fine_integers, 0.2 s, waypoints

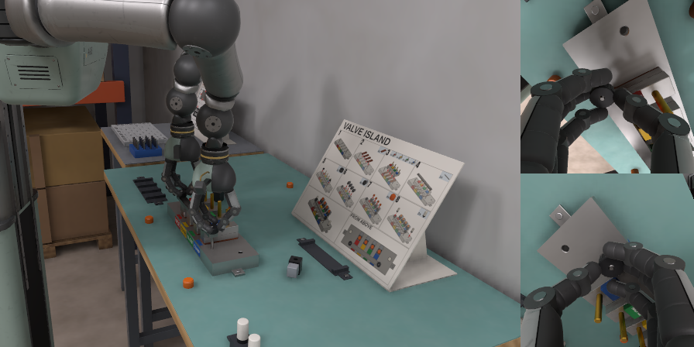R 400 -144 91, 0 0 -100, -97 26 0, 21, tips 0 -15 143, 23 5 142, 0 23 147, -23 5 142. L 319 75 89, 0 1 -100, 97 -24 0, 21, tips 0 15 143, 23 -5 142, 0 -24 148, -23 -5 142. Base. Camera 398 -1098 534, 10 94 -32, 100 -9 4
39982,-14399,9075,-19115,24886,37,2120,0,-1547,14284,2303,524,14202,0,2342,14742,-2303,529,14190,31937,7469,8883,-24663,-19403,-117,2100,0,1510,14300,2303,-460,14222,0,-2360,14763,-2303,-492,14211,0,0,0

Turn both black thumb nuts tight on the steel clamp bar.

39667,-14450,9009,-19136,24892,59,611,0,-603,13887,2303,512,14199,0,1141,14352,-2303,522,14189,31581,7332,8980,-24687,-19390,-69,637,0,517,13904,2303,-439,14223,0,-1051,14363,-2303,-464,14207,-23,11,3
